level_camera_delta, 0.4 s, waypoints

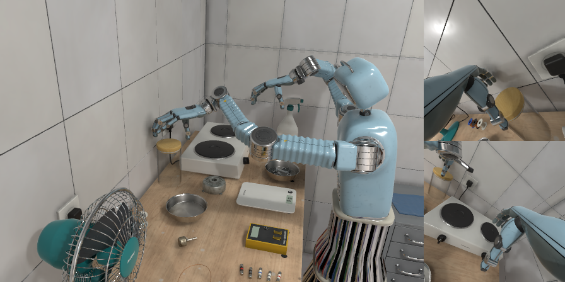R 264 494 1531, 0 100 0, -91 0 42, 108, tips 16 23 126, 25 155 127, 7 155 127, -11 156 122, -28 156 103. L -144 557 1302, -20 98 -6, 94 21 26, 108, tips 16 -23 126, 25 -155 127, 7 -155 127, -11 -156 122, -28 -156 103. Camera 777, 1 41 91, 100 -3 0

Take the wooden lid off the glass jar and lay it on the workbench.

R500500499500500500500 L497501504500500502500
